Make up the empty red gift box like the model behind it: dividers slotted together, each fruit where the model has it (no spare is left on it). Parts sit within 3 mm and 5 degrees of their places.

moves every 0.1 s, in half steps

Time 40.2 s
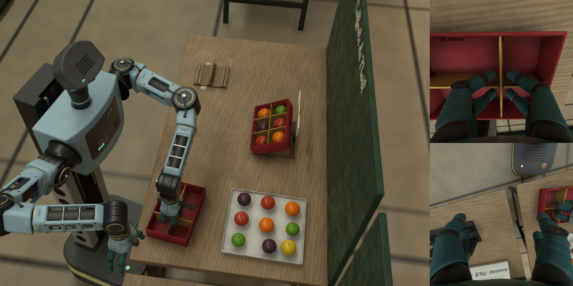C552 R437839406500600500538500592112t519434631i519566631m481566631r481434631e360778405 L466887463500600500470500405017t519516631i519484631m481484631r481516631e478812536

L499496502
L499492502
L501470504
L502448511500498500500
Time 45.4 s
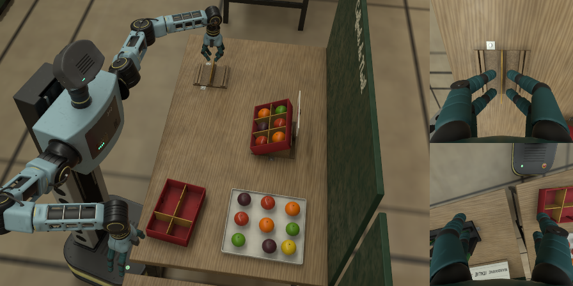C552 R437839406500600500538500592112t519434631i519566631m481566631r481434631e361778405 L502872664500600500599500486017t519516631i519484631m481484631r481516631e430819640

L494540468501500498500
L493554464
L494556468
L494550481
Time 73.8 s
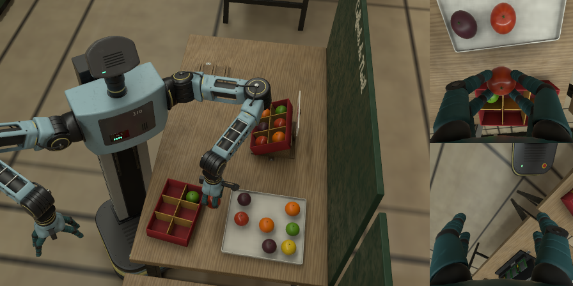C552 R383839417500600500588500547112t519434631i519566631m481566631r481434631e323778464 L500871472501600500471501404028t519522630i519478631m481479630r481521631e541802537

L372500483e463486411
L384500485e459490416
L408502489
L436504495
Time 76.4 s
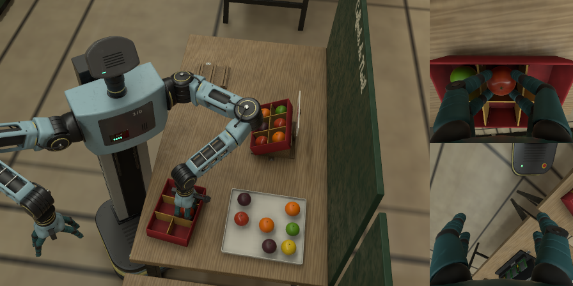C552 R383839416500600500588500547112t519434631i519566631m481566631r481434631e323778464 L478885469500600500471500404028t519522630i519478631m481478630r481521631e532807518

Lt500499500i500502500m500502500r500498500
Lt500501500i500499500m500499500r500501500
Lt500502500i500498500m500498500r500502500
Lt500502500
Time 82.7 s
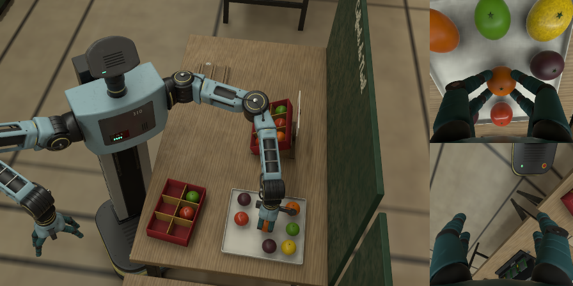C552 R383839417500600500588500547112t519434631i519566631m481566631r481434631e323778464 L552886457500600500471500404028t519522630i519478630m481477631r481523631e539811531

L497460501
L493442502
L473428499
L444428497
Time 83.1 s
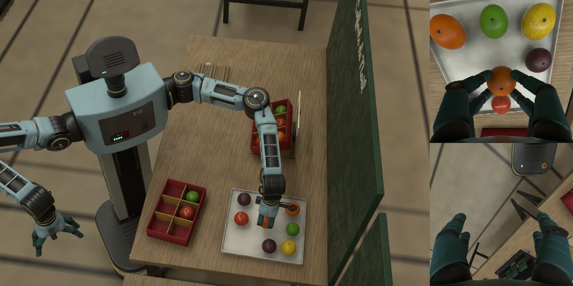C552 R383839417500600500588500547112t519434631i519566631m481566631r481434631e323778464 L550878457500600500471500404028t519522630i519478630m481477631r481523631e540807532

L411446495
L386470494
L371490493
L365496492e485484469
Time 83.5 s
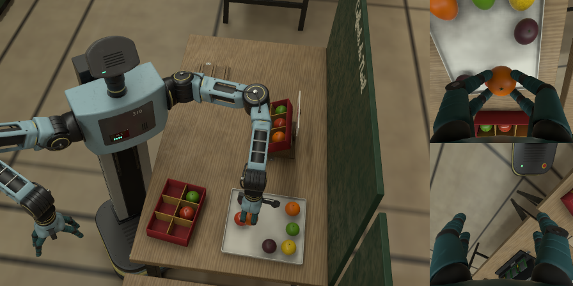C552 R383839417500600500588500547112t519434631i519566631m481566631r481434631e323778464 L533871456501600500471500404028t519522630i519479630m481477631r481523631e539804532

L363498493
L363500493501500503500
L363500493
L365500493
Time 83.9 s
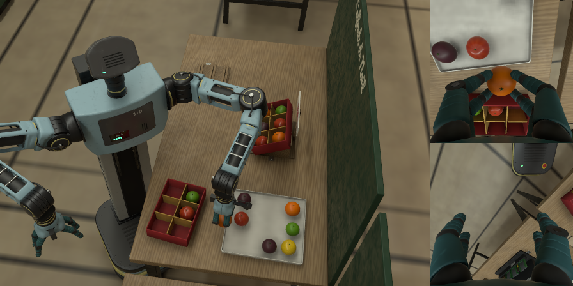C552 R383839417500600500588500547112t519434631i519566631m481566631r481434631e323778464 L509871454501600500471500404028t519522630i519479630m481477631r481523631e536802524

L365498493
L367498494
L373498494
L384500494
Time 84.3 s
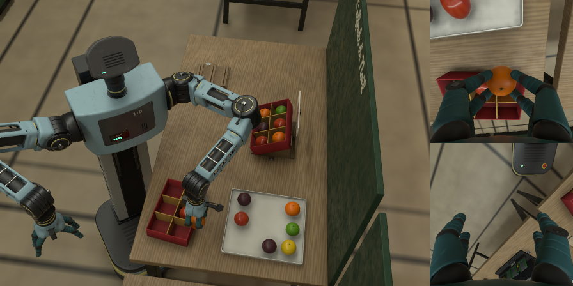C552 R383839417500600500588500547112t519434631i519566631m481566631r481434631e323778464 L486871452501600500471501404028t519522630i519479630m481477631r481523631e529801514

L408500496e457492453
L435500499e469494468
L466502501
L487504502
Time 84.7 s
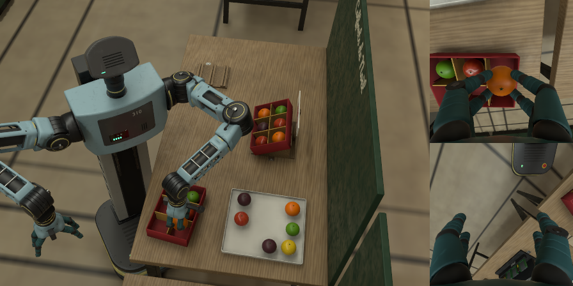C552 R382839416500600500588500547112t519434631i519566631m481566631r481434631e323778464 L473871451500600500471501404028t519522630i519479630m481477631r481523631e523800507

hold
L501502503
hold
hold
hold
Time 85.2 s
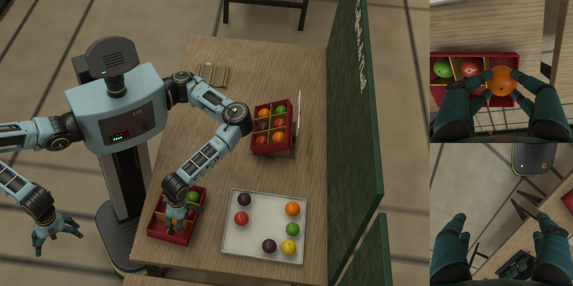C552 R382839416500600500588500547112t519434631i519566631m481566631r481434631e323778464 L473872451500600500471500404028t519522630i519479630m481477631r481523631e523801507

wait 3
Lt499495499i500508498
hold
L502498505
hold
hold
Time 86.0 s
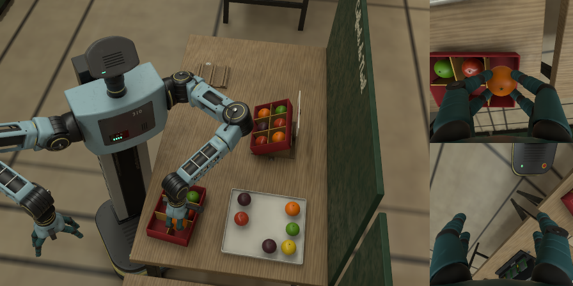C552 R382839417500600500588500547112t519434631i519566631m481566631r481434631e323778464 L473872451500600500471500404028t519522630i519479630m481477631r481523631e523800507

L501500503
hold
L499502502
L501520503
L501538503
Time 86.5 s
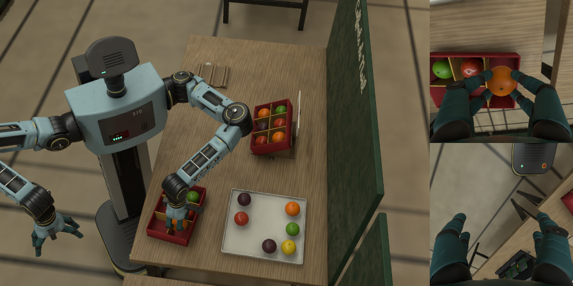C552 R382839417500600500588500547112t519434631i519566631m481566631r481434631e323778464 L473874451500600501471500404028t519522630i519479630m481477631r481523631e523801507

L501552503
L501554503
L501548503
L501538503
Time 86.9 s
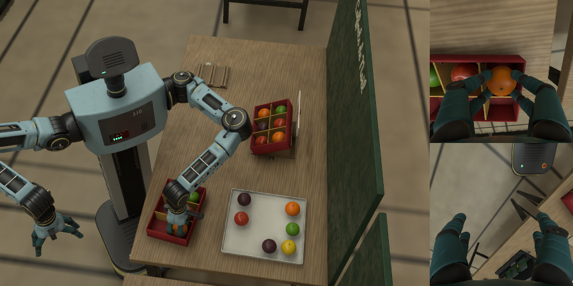C552 R382839416500600500588500547112t519434631i519566631m481566631r481434631e323778464 L473882451500600501471501404028t519522630i519479630m481477631r481523631e522805506

L501524504
Lt500496499i500505499m500509497r500492498
Lt500499500i500502500m500503500r500497500
L501500503t500501500i500499500m500499500r500501500
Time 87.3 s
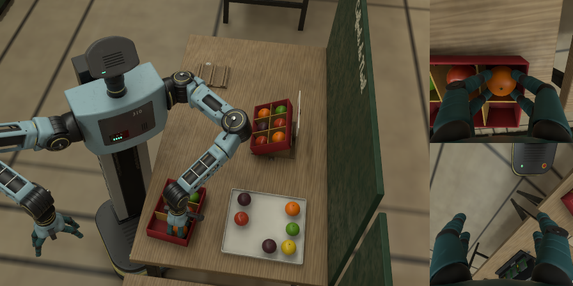C552 R382839417500600500588500547112t519434631i519566631m481566631r481434631e323778464 L473885451500600500471500404029t519523631i519478631m481476631r481523631e522807505

Lt500502500i500498500m500498500r500502500
hold
Li500498500
Lt500501500i500498500m500499500r500501500
Lt500501500i500498500m500499500r500501500
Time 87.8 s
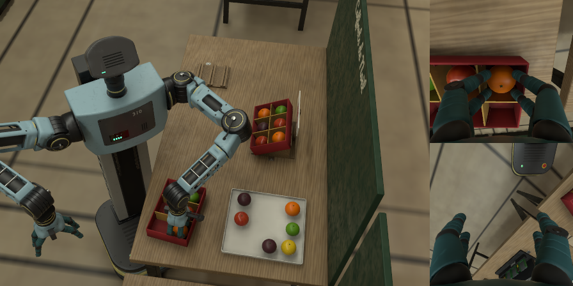C552 R382839417500600500588500547112t519434631i519566631m481566631r481434631e323778464 L473885451500600500471500404033t519525630i519476631m481475631r481525631e522807505

hold
hold
L501490503
L501480503t500506500i500494500m500494500r500506500
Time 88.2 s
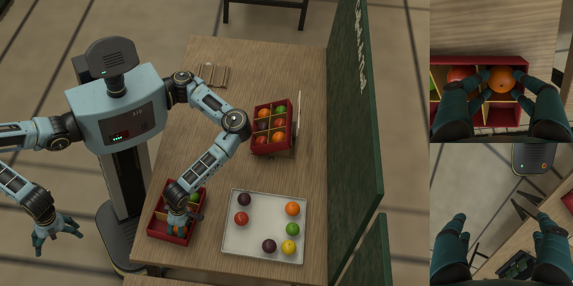C552 R382839417500600500588500547112t519434631i519566631m481566631r481434631e323778464 L473885451500600500471500404035t519525630i519474631m481474631r481525631e522807505

L507462505
L519448507
L554450515r500503500
L590464523
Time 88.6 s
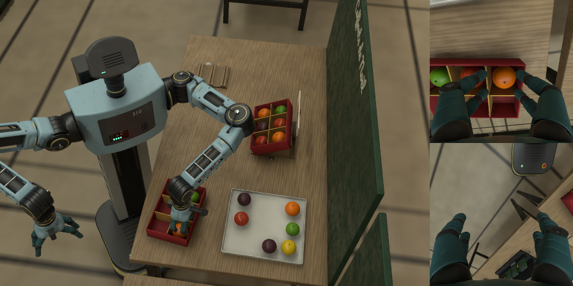C552 R382839416500600500588500547112t519434631i519566631m481566631r481434631e323778464 L478877452500600500471500404046t519531630i519469631m481469631r481531631e525803509

L615482527
L627494529
L631498531e547500573
L629498530e540498573
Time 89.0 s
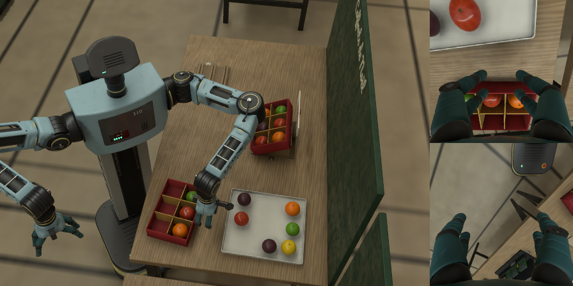C552 R383839417500600500588500547112t519434631i519566631m481566631r481434631e323778464 L500875457499600500471500404046t519531630i519469631m481469631r481531631e534803522

L629498530
L629500530
L631500531
L631500531
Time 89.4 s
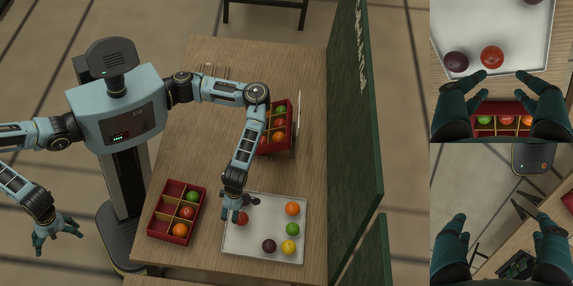C552 R383839417500600500588500547112t519434631i519566631m481566631r481434631e323778464 L523875462499600500471500404046t519531630i519469631m481469631r481531631e540804534

L629500530
L629498530
L629498530e508506532
L629498530e505502523
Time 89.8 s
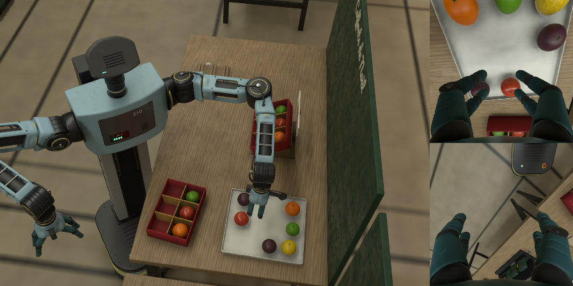C552 R383839417500600500588500547112t519434631i519566631m481566631r481434631e323778464 L545875467499600500471500404046t519531630i519469631m481469631r481531631e542806542

L629500530e502502511
L627500529
L621500529
L610500525
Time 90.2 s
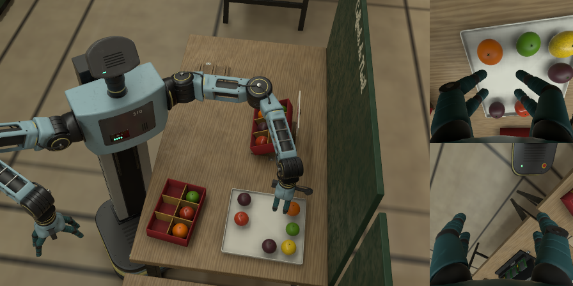C552 R383839417500600500588500547112t519434631i519566631m481566631r481434631e323778464 L567875472499600500471500404046t519531630i519469631m481469631r481531631e543807544

L584500521
L559502514
L532506507
L512506502
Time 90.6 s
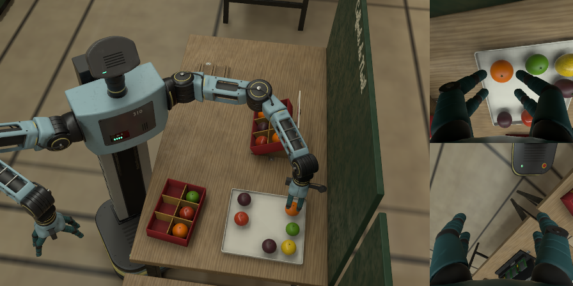C552 R383839417500600500588500547112t519434631i519566631m481566631r481434631e323778464 L578876475499600500471500404046t519531630i519469631m481469631r481531631e542808542

hold
hold
hold
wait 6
L496498501
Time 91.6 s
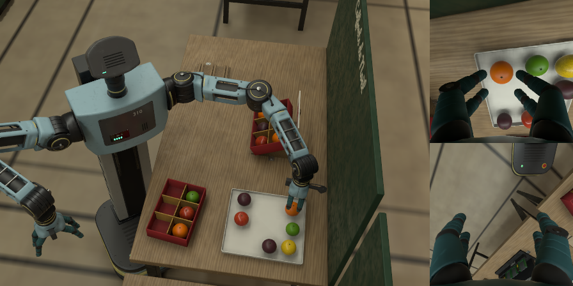C552 R383839417500600500588500547112t519434631i519566631m481566631r481434631e323778464 L578877474500600500471500404046t519531630i519469631m481469631r481531631e542808541

hold
hold
hold
L497514501
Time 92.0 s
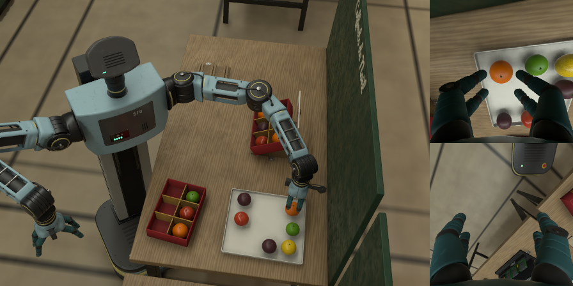C552 R383839417500600500588500547112t519434631i519566631m481566631r481434631e323778464 L577877474500600500471500404046t519531630i519469631m481469631r481531631e542808541

L497530503
L497542503
L497542503
L497538501
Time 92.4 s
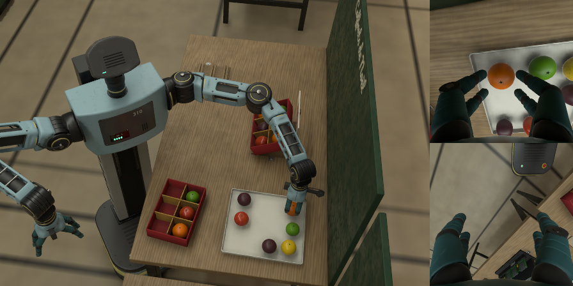C552 R383839417500600500588500547112t519434631i519566631m481566631r481434631e323778464 L577884474500600501471500404046t519531630i519469631m481469631r481531631e542811541

L499530502
L499518502
hold
hold
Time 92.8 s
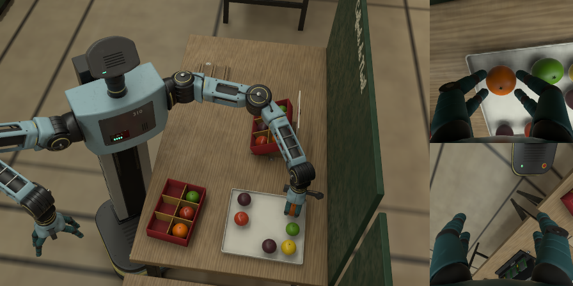C552 R383839417500600500588500547112t519434631i519566631m481566631r481434631e323778464 L577887474500600500471500404046t519531630i519469631m481469631r481531631e542812540

Lt500495500i500505500m500506500r500494500
Lt500489500i500511500m500512500r500488500
Lt500489500i500511500
Lt500489500i500511500m500512500r500488500
